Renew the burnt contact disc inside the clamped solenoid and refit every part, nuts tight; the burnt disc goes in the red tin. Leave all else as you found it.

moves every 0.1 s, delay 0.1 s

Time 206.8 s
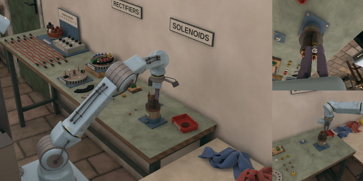C529 R525732651500600500476500403012e483668582

R498500501500546500500
R498500502500551500500
R499500502500552499500
R499500502500553499500
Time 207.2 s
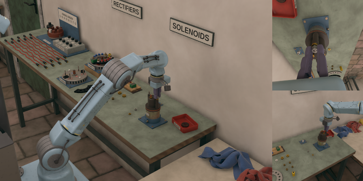C529 R524732651500600500420500440011e480666585

R500500503500554500500e494498507
R500500503499553500500
R501500503499553500500
R501500503500554499500
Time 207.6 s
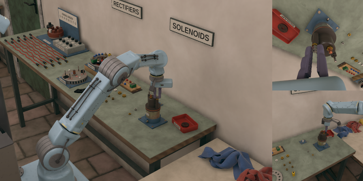C529 R523732652500600500401500515011e476665588

R502500502500554499500
R502500502500555500500
R503500502499555500500
R503500501499556500500
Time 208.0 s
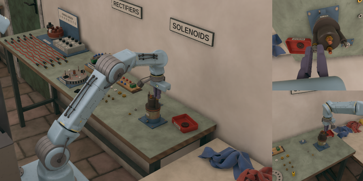C529 R524732653500600500444499583011e473664592

R503500501500555500500e495500507
R503500500500555499500
R503500500500555499500
R503500499500554500500
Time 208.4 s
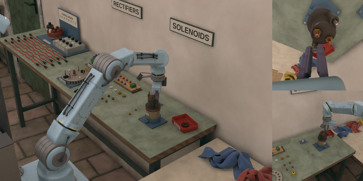C529 R525733654500600500523500597011e470664596

R503500499500554500500
R502500498500556500500
R502500498500556500500
R501500498499555500500
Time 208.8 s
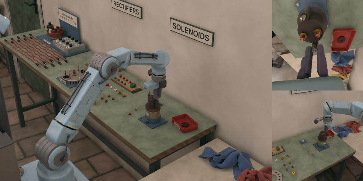C529 R526733653500600501587500549011e466664600

R501500497499555500500e493500506
R500500497500555499500
R500500498500551499500
R500500498500541500500
